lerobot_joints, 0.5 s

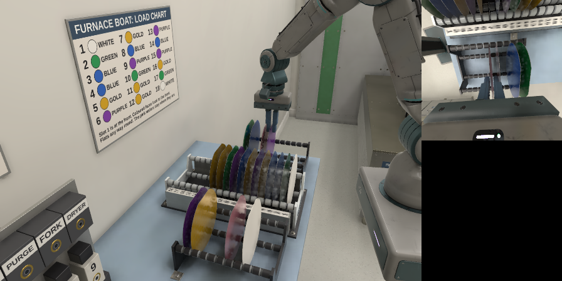R joints -2 20 -36 116 16 48 56, 436 -204 148, 0 0 -100, 99 -17 0, 8. Torso joints 532. Base. Camera 404 749 572, 22 -87 -44, -97 -22 -5
{"j1.pos": -1.8, "j2.pos": 20.3, "j3.pos": -35.9, "j4.pos": 116.4, "j5.pos": 15.8, "j6.pos": 47.8, "j7.pos": 56.4, "grip.pos": 7, "t1.pos": 532.0, "forward.pos": 0.0, "left.pos": 0.0, "turn_left.pos": 0.0}

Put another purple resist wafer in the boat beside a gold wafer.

{"j1.pos": -3.2, "j2.pos": 18.3, "j3.pos": -36.7, "j4.pos": 115.4, "j5.pos": 14.0, "j6.pos": 50.4, "j7.pos": 58.4, "grip.pos": 0, "t1.pos": 532.1, "forward.pos": 0.2, "left.pos": 0.0, "turn_left.pos": 0.0}
